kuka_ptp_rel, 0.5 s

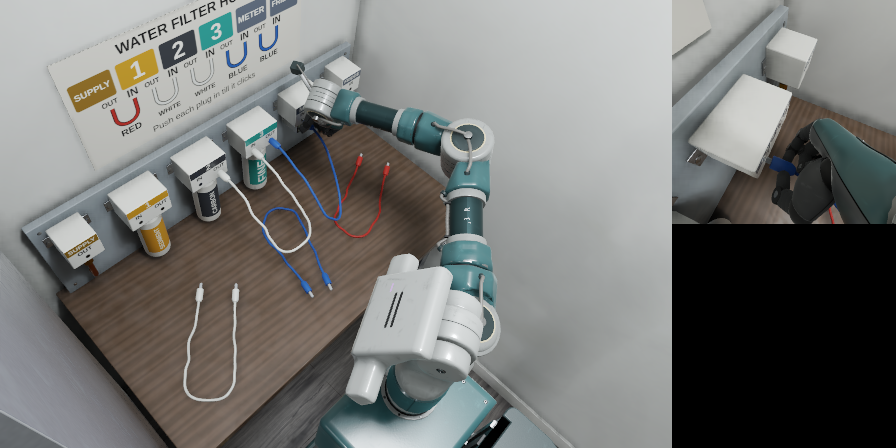R joints 109 54 -118 75 -105 70 -56, 668 -412 956, 39 25 -89, 2 -97 -26, 1, tips 17 35 106, 18 58 107, 7 44 64, -9 41 57, -21 40 52. Torso joints 641. Base. Camera 29 258 1916, 34 -45 -83, -71 -70 9

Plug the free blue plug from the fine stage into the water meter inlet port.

PTP_REL {A1 -1.62, A2 -5.23, A3 0.37, A4 -6.64, A5 2.33, A6 4.01, A7 3.33}
GRIP(0.0)
SET_middle({middle_x 0.0, middle_y 0.8, middle_z -1.7})
SET_ring({ring_x -0.1, ring_y 1.0, ring_z -1.1})
SET_little({little_x -0.4, little_y 1.0, little_z -0.9})
SET_base({forward -0.4, left 0.0, turn_left -0.12})
